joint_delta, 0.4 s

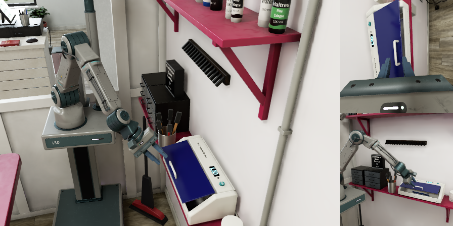R joints -28 31 2 102 68 30 -27, 549 400 166, 20 67 -71, 8 -74 -67, 28. Torso joints 582. Camera 1518 269 944, -85 14 -51, 16 99 1

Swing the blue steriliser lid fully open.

R508507507497514500484500
